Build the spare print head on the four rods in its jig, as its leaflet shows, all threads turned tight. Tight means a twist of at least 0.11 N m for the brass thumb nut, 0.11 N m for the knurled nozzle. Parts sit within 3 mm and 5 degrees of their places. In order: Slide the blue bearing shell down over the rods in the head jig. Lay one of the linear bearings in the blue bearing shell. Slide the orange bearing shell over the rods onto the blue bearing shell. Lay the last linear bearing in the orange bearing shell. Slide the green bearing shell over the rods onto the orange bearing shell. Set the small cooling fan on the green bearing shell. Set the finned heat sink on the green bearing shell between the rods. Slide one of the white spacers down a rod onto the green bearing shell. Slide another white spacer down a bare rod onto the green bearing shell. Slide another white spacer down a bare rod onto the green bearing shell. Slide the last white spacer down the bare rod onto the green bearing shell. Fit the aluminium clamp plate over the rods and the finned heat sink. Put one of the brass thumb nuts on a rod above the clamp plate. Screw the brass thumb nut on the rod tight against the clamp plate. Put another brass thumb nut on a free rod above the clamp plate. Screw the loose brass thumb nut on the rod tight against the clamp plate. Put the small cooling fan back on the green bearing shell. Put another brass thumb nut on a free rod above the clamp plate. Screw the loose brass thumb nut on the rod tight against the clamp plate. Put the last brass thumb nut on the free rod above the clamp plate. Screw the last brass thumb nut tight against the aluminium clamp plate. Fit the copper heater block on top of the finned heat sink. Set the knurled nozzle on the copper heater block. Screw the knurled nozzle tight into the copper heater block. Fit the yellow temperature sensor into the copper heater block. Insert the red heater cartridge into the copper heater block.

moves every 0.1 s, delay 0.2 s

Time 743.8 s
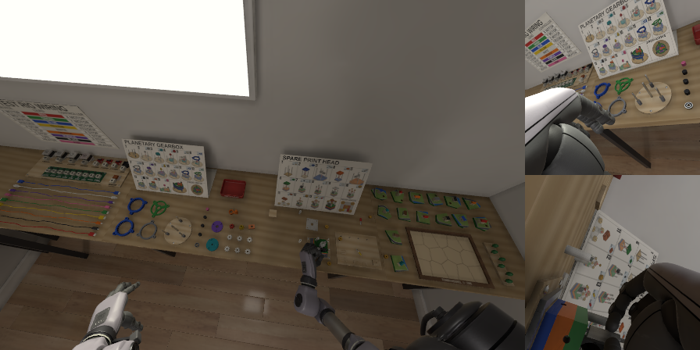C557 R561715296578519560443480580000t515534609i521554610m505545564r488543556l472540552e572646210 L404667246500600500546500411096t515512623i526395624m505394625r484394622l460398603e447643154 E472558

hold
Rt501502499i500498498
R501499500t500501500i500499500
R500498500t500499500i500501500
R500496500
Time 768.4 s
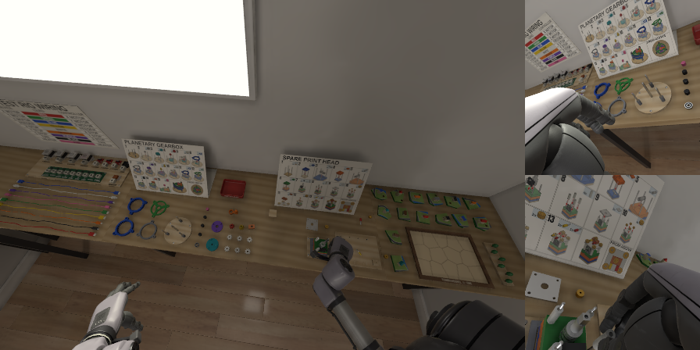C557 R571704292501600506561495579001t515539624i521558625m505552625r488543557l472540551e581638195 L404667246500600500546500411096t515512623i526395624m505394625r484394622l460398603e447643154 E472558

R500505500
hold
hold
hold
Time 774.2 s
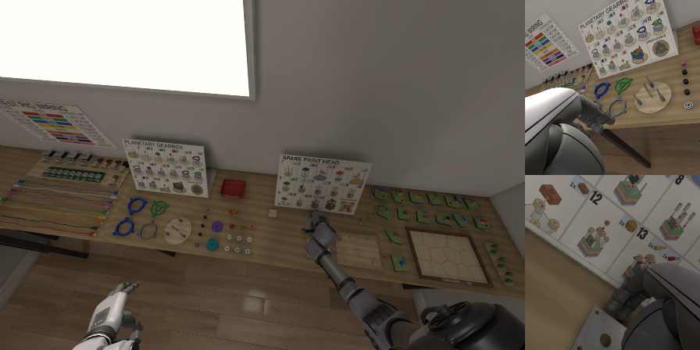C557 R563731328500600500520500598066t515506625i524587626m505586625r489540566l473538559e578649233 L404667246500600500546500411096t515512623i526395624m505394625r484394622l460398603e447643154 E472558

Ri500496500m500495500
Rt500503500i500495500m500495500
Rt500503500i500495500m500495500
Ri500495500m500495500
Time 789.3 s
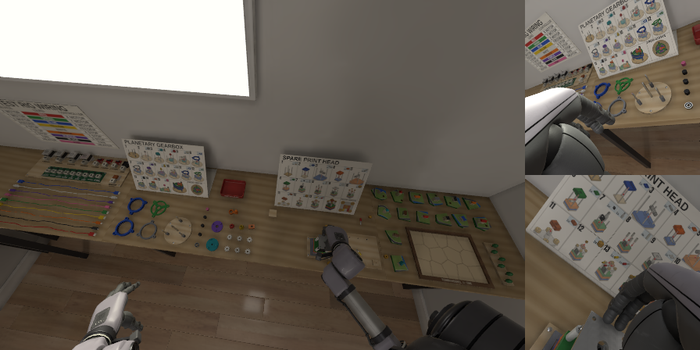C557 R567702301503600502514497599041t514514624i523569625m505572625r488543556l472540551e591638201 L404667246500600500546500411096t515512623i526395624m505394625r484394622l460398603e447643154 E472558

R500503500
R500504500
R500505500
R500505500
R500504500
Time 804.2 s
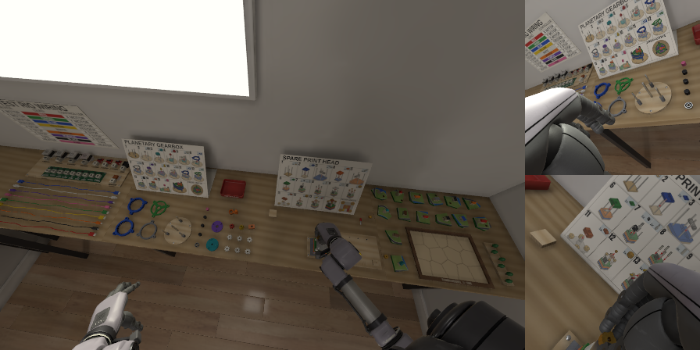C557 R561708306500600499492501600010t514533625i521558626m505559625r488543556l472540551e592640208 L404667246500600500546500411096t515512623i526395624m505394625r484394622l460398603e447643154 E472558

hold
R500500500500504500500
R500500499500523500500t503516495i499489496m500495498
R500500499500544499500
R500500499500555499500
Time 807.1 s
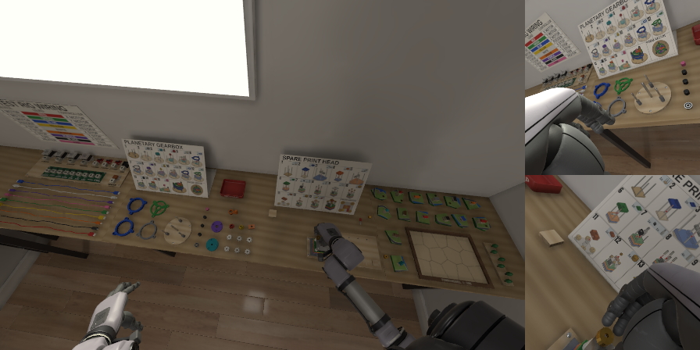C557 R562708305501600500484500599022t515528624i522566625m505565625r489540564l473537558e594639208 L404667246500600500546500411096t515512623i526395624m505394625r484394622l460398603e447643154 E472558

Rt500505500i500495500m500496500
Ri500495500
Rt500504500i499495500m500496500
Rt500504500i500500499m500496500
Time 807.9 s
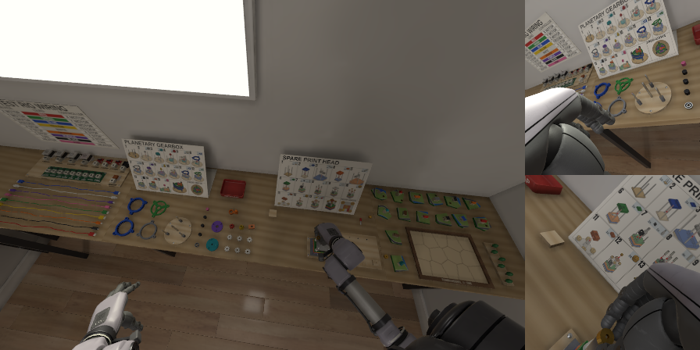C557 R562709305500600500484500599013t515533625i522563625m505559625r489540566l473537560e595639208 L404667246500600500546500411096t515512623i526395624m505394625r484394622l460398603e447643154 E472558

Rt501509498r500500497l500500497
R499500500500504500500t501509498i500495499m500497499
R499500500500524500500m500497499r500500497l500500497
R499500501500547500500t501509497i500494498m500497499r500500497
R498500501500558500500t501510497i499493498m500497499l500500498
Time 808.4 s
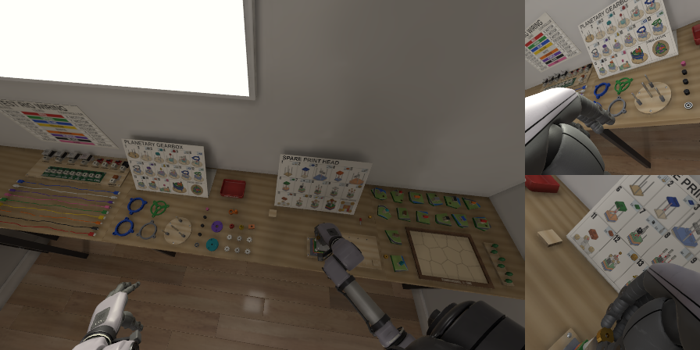C557 R562709305500600500491500600010t515535624i522562625m505557624r489540563l473537557e594639208 L404667246500600500546500411096t515512623i526395624m505394625r484394622l460398603e447643154 E472558

R499499501500560499500t502511496m500496498r500500497l500500498
R499499501500561499500t503512496i499493498l500501498
R500499501500561499500r500501497l500501498
R500500501500561499500l500501498
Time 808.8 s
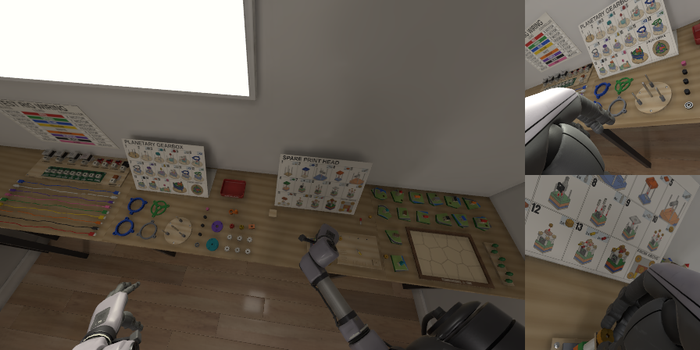C557 R562709305499600499567501574009t514535624i522562625m505557624r489540559l473538554e574645209 L404667246500600500546500411096t515512623i526395624m505394625r484394622l460398603e447643154 E472558

R500500502499557499500
R501500502499537499500r500501499l500501499
R501500501
R501500498499503499500
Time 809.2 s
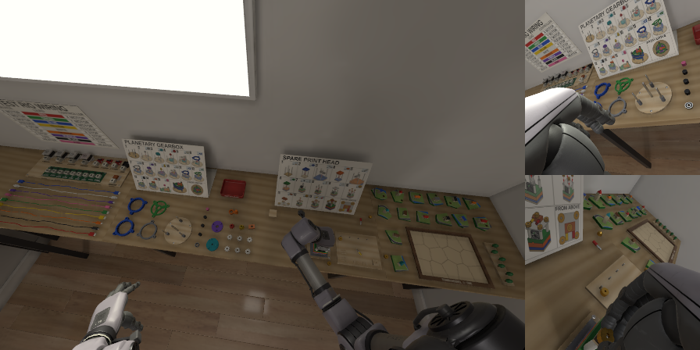C557 R561709306499600500600501501008t514536624i522562625m505556624r488541557l473539552e561650226 L404667246500600500546500411096t515512623i526395624m505394625r484394622l460398603e447643154 E472558

hold
R501500501500500500500
Rm500497499r500501499l500501499
R500500501500496500500t501506499i500497499m500499500
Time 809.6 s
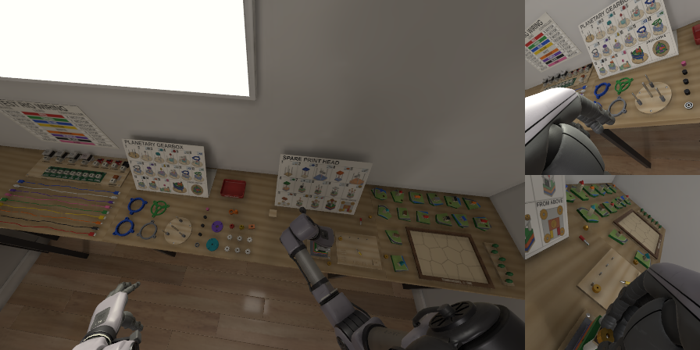C557 R562709306500600500600500495008t514536624i522562625m505556624r488542557l472539552e560650229 L404667246500600500546500411096t515512623i526395624m505394625r484394622l460398603e447643154 E472558

R500500501500490500500t500499500i500501500m500500499r500499500l500499500
R500500500500476500500m500501500r500499501l500499501
R500499499500459500500
R500498498500447500500t500500499i500501500m500501500
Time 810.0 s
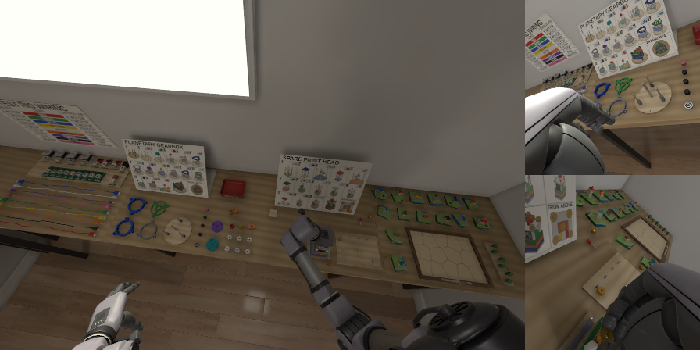C557 R562709306500600500600500506011t514534624i522563625m505557624r488542556l472539551e560650228 L404667246500600500546500411096t515512623i526395624m505394625r484394622l460398603e447643154 E472558

R500498499500443500500t500498500i500501500m500502500
R500499500501443501500t500496500i500503500m500504500
R500499500501443501500t500497500i500502500m500504500
R501500499500442501500i500500499m500503500
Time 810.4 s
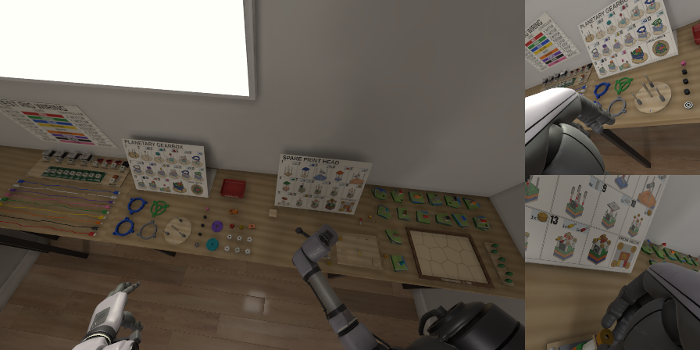C557 R561708305501600499568501573014t514532624i522564625m505559624r488542557l472539552e568647213 L404667246500600500546500411096t515512623i526395624m505394625r484394622l460398603e447643154 E472558

R501502500500443501500t500499500i500499500m500503500r500499503l500499502
R501502500501457501500r500499505l500499504
R500500500501480501500m500502501r500499505l500499505
Rt501499500r500499505l500499505
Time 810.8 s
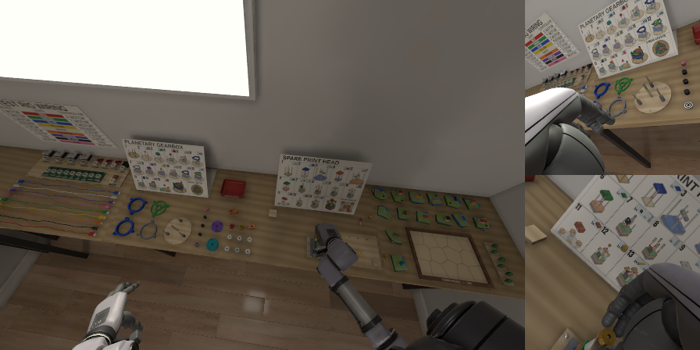C557 R562709305501600499493501600019t514530624i522565625m505564624r488541559l473539553e589641207 L404667246500600500546500411096t515512623i526395624m505394625r484394622l460398603e447643154 E472558

Rr500499504
Rr500500503l500500502
Rt500503500i500496500m500497500r500500502
Ri500495500m500495500
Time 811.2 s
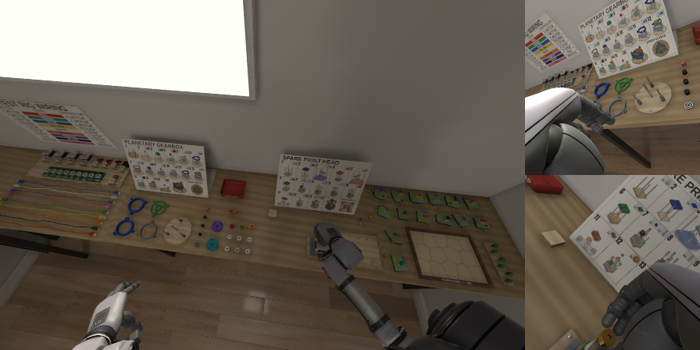C557 R562709305501600500484500599021t515529624i522565625m505565625r489540565l473537559e594639208 L404667246500600500546500411096t515512623i526395624m505394625r484394622l460398603e447643154 E472558

Rt500503500i500495500m500495500
Rt500503501i500499500m500495500
Rt500503500m500495500
Rt500499500i500498500m500499500
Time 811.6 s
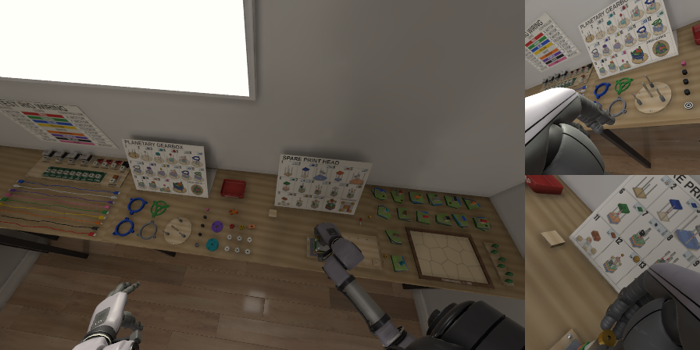C557 R562709305500600500484500599014t515532624i522561626m505560625r489540566l473538559e594639208 L404667246500600500546500411096t515512623i526395624m505394625r484394622l460398603e447643154 E472558

Rt500505498i500494498m500498498r500500499
Rt501510497i499492498m500496497r500500497l500500497
Rt501511497m500495498
Rt501508498i500496499m500497499r500500497
R500500500500515500500r500500497l500500498
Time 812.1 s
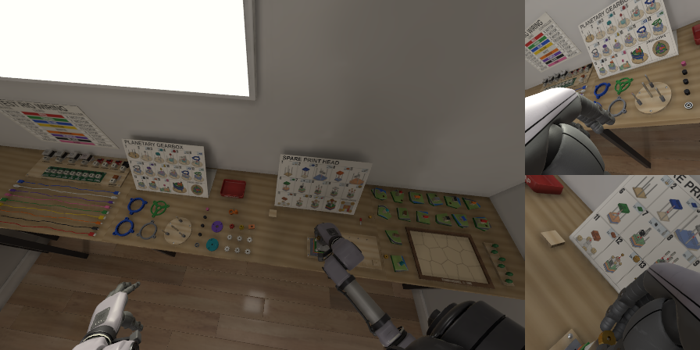C557 R562709305500600500484500599011t515533624i522559625m505558625r489540565l473538558e594639208 L404667246500600500546500411096t515512623i526395624m505394625r484394622l460398603e447643154 E472558

R500500500500539500500i500495498r500500497l500500498
R499500500500556500500t501509497r500500497l500500498
R499500501500560500500t501510497m500495498r500501497l500501498
R500499501500560499500t501511496i500494498r500501497l500501498
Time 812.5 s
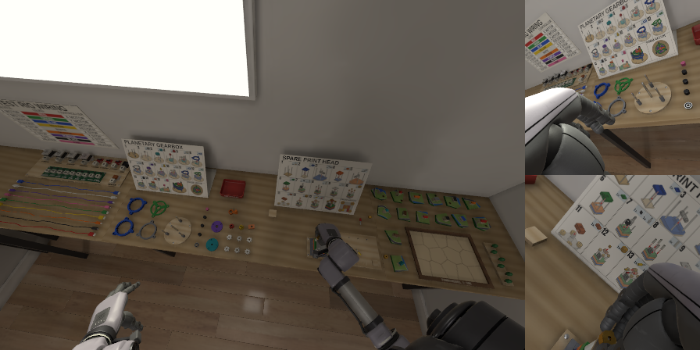C557 R562709305500600500510501599011t515533624i522559625m505559625r489540561l473538555e587641207 L404667246500600500546500411096t515512623i526395624m505394625r484394622l460398603e447643154 E472558

R500499501500561499500t502512496l500501498
R500499501500561499500r500501498l500501498
R501500502499561499500m500494497
R501500502499544499500r500501499l500501499
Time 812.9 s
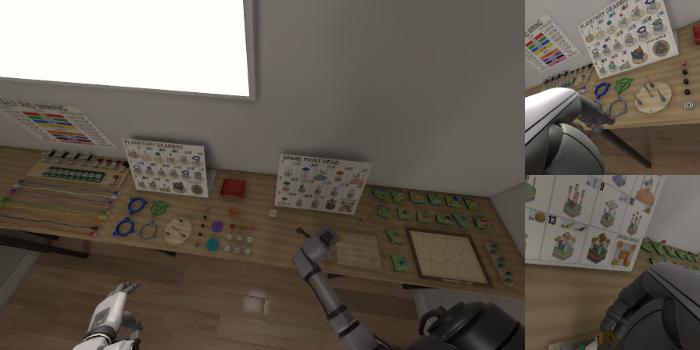C557 R562709306499600500583501555010t515534624i522559625m505559625r488541557l473539552e567648215 L404667246500600500546500411096t515512623i526395624m505394625r484394622l460398603e447643154 E472558

R501500501499521499500
R500500499
Rt501509497m500496498r500501500
Rt501507498i500496499m500497499
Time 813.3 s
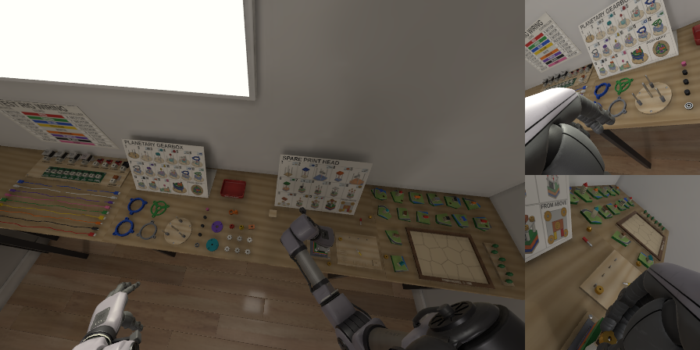C557 R562709306500600500600500496010t515534624i522559625m505558625r488542556l472540551e560650229 L404667246500600500546500411096t515512623i526395624m505394625r484394622l460398603e447643154 E472558

R500500500500496500500t500503499i500498499m500498499
R500500500500491500500t500501500i500500499m500499500r500499500
R500499499500477500500t501500500i500501500m500501500
R500498499500458500500t500500499
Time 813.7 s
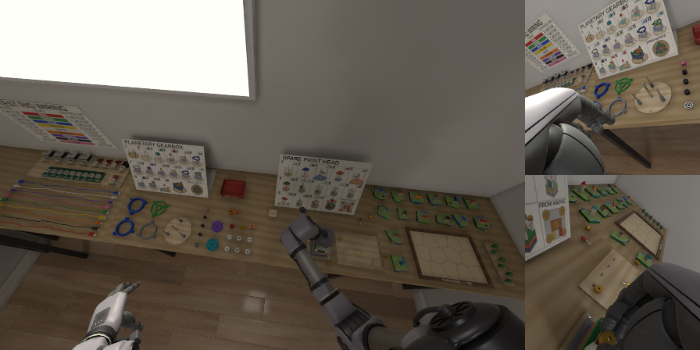C557 R562709306500600500600500497011t515533624i522559625m505559625r488543556l472540551e560650229 L404667246500600500546500411096t515512623i526395624m505394625r484394622l460398603e447643154 E472558

R500498498500447500500t500500499i500501500
R500499499500444500500t499499500i500501500m500502500
R500499500501443501500t500497501i500502500m500503500
R500499499501442501500i500502500
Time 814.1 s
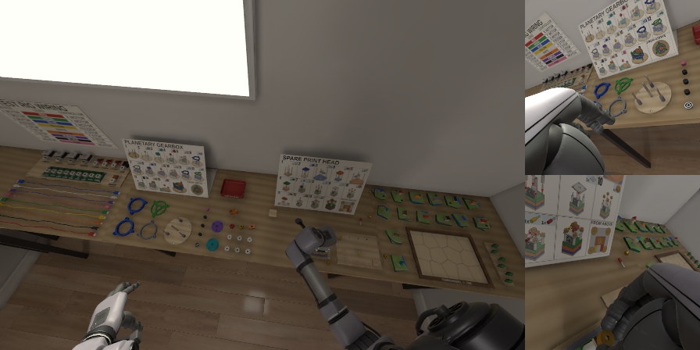C557 R562708306500600499587500548014t515532623i522562625m505560625r488542556l472540551e565648217 L404667246500600500546500411096t515512623i526395624m505394625r484394622l460398603e447643154 E472558

R501500499501442501500t500499500i500502500m500503500r500499502l500499502
R501502500500442501500r500499505l500499504
R501501500501458501500t500499500i500501500m500502500r500498506l500499504
R501500500501481501500r500499506l500499505
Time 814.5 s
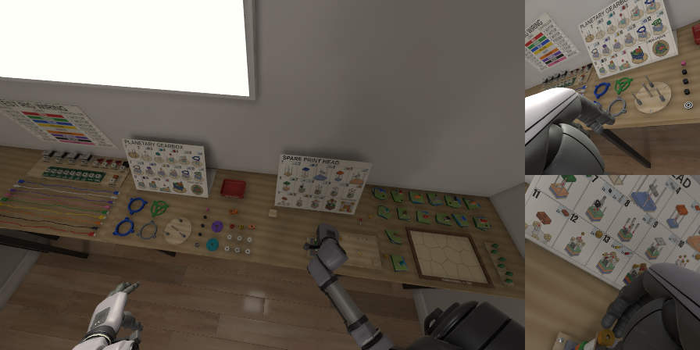C557 R562708305501600499522501598019t515530624i522564625m505563625r488542556l472540551e583642207 L404667246500600500546500411096t515512623i526395624m505394625r484394622l460398603e447643154 E472558

Rr500500505l500499504
Rr500500503l500499503
R500500500500500500500r500500502l500499502
Rt500503500i500496500m500497500
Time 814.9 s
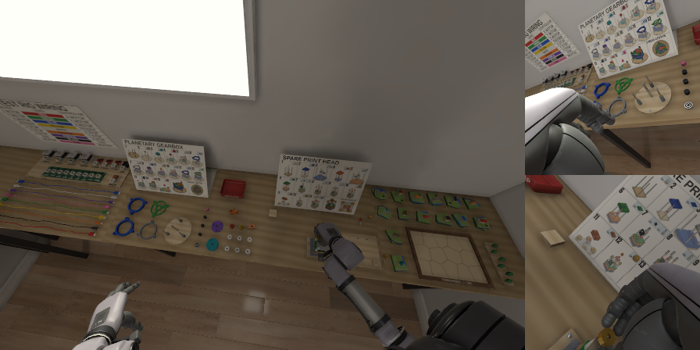C557 R562709305500600500484500599021t515529624i522565625m505565625r489540563l473538557e595639208 L404667246500600500546500411096t515512623i526395624m505394625r484394622l460398603e447643154 E472558

Rt500504500i500495500m500496500
Rt500504500i500495500m500496500
Rt500504500i500499500m500496500
Rt500504500m500496500
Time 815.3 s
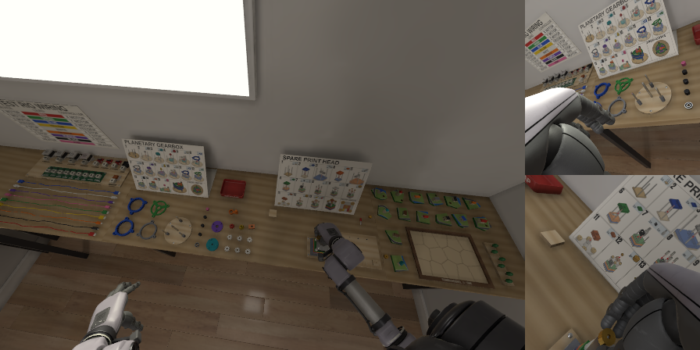C557 R562709305500600500484500599015t515532624i522562626m505562625r489540566l473537559e595639208 L404667246500600500546500411096t515512623i526395624m505394625r484394622l460398603e447643154 E472558

Rt500499500m500495500
Rt500503499i500496499m500499499
Rt501508497i499493498m500498498r500500498l500501498
Rt501510497m500498498r500500497l500500497
Rr500500497
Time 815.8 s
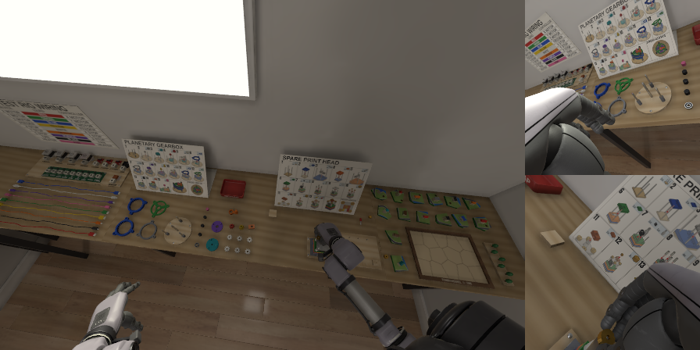C557 R562709305500600500484500599012t515533624i522561626m505558626r489540566l473537559e595639208 L404667246500600500546500411096t515512623i526395624m505394625r484394622l460398603e447643154 E472558

R500500500500515500500t501508498m500497499r500500497l500500498
R499499501500539500500r500500497l500500498
R498499501500555500500t501509498i499493498r500500497l500500498
R498499501500560500500t502510497m500496499r500500497l500500498
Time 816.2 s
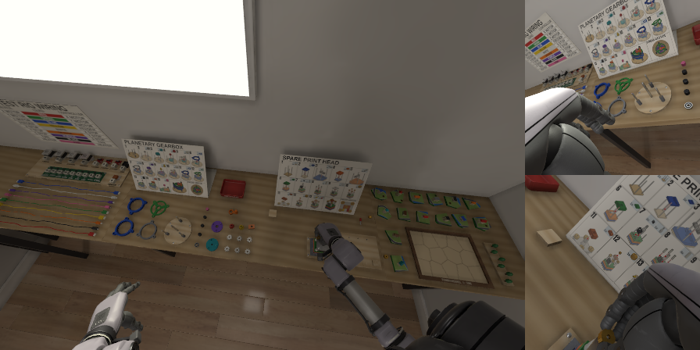C557 R562709305500600500493500600010t515534624i522561625m505558625r489540562l473537556e592640207 L404667246500600500546500411096t515512623i526395624m505394625r484394622l460398603e447643154 E472558

R499499501500560499500t502512496i499492498m500496498r500501497l500501498
R500499501500561499500l500501498
R500499502500561499500m500496498r500501498l500501498
R500500502500561499500i499492497r500501499
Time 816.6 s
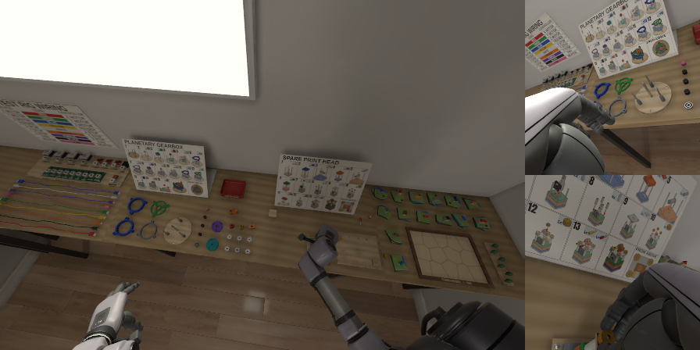C557 R561709305499600499569501572010t514535624i522560626m505558625r488541558l473538554e571646211 L404667246500600500546500411096t515512623i526395624m505394625r484394622l460398603e447643154 E472558

R500500501499545499500t503512496r500501499l500501499
R501500501499520499500
R501500500499505499500
hold
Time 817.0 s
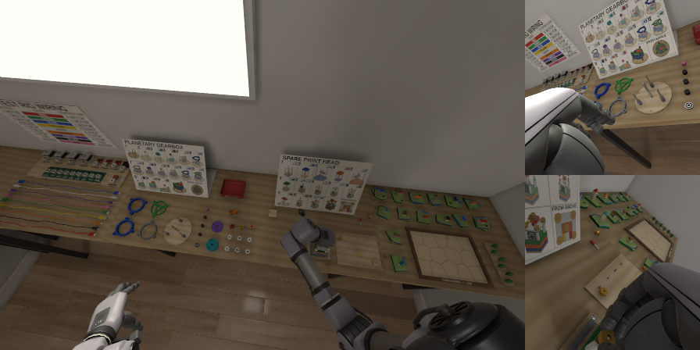C557 R561709306499600501600501500009t514535624i522560626m505558625r488542556l473539552e560650228 L404667246500600500546500411096t515512623i526395624m505394625r484394622l460398603e447643154 E472558

hold
hold
R500500501500494500500t502509497i500495498m500497499r500501500l500501500
R500500501500486500500t501503500i500498500m500499500r500501500l500501500
